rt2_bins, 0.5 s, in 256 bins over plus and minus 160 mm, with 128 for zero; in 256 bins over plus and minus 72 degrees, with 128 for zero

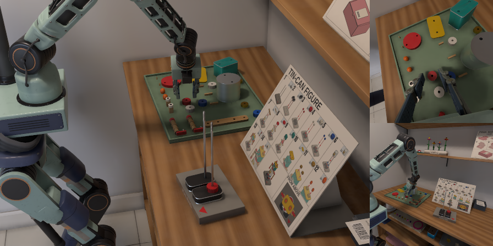R 501 106 56, 6 45 -89, 99 -12 0, 45. Base. Camera 222 -1551 1012, 14 83 -54, 98 -18 -4

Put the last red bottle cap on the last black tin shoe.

0 127 128 113 127 129 128 172 128 128 128
